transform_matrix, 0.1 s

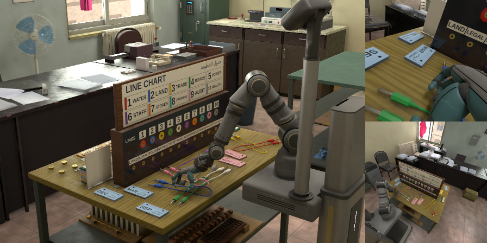R 393 291 34, -4 45 -89, 100 9 0, 31, tips 13 8 93, 13 68 92, 5 37 63. Base. Camera -736 1706 942, 59 -74 -32, -79 -62 -1
matrix: -0.078 0.996 -0.038 0.393 0.890 0.087 0.447 0.291 0.448 0.001 -0.894 0.034; gripper: 0.031; thumb: 0.013 0.008 0.093; index: 0.013 0.068 0.092; middle: 0.005 0.037 0.063
base: 0.000 0.000 0.000

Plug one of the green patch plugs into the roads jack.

matrix: -0.078 0.996 -0.037 0.392 0.891 0.086 0.447 0.295 0.448 0.002 -0.894 0.026; gripper: 0.018; thumb: 0.014 0.018 0.090; index: 0.014 0.061 0.091
